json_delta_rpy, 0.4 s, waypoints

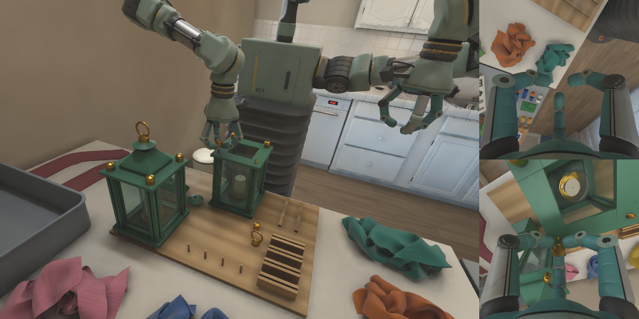R 420 -55 224, 0 0 -100, 79 61 0, 15, tips 0 -16 131, 13 7 132, -15 7 132. L 369 371 361, -1 0 -100, -56 -83 0, 29, tips 0 23 133, 19 -11 133, -20 -11 133. Base. Camera 963 185 530, -83 -27 -50, -36 93 9

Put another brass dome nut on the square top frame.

{"right": {"position": {"x": -0.5, "y": 0.1, "z": -15.0}, "rotation": {"roll": -0.2, "pitch": 0.1, "yaw": 0.0}, "grip": 0.00, "thumb": {"thumb_x": 0.0, "thumb_y": 3.2, "thumb_z": -2.1}, "index": {"index_x": -5.5, "index_y": -2.0, "index_z": -2.8}, "middle": {"middle_x": 7.7, "middle_y": -4.2, "middle_z": -4.9}}, "left": {"position": {"x": 0.1, "y": 0.1, "z": -0.1}, "thumb": {"thumb_x": 0.0, "thumb_y": -0.1, "thumb_z": 0.0}, "index": {"index_x": 0.1, "index_y": 0.0, "index_z": 0.0}, "middle": {"middle_x": -0.2, "middle_y": -0.2, "middle_z": 0.1}}, "base": {"forward": 0.0, "left": 0.1, "turn_left": 0.0}}
